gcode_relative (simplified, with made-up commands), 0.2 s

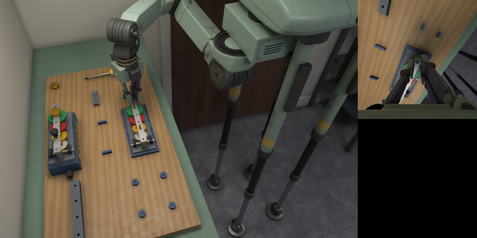R 542 -79 95, 0 1 -100, -93 -36 0, 14. Base. Camera 634 658 791, -22 -63 -74, -95 33 1

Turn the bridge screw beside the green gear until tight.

G91 G1 X-2.8 Y1.9 Z-0.8 A0.2 B0.2 C19.9 S13.6
